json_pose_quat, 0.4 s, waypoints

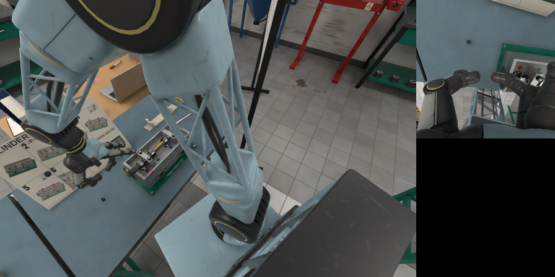R 471 284 176, -1 0 -100, 38 -93 0, 20, tips 0 -23 157, 30 124 157, 0 21 160, -30 125 157. Base. Camera 0 158 780, 48 -37 -79, -61 -79 0
{"arm": {"position": [0.471, 0.284, 0.176], "rotation": [0.000, 0.981, 0.192, -0.004], "gripper": 0.020, "thumb": [0.000, -0.023, 0.157], "index": [0.030, 0.124, 0.157], "middle": [0.000, 0.021, 0.160], "ring": [-0.030, 0.125, 0.157]}, "base": [0.000, 0.000, 0.000]}

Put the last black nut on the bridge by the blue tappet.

{"arm": {"position": [0.477, 0.341, 0.154], "rotation": [-0.002, 0.942, 0.336, 0.000], "gripper": 0.021, "thumb": [0.000, -0.023, 0.158], "ring": [-0.030, 0.124, 0.157]}}
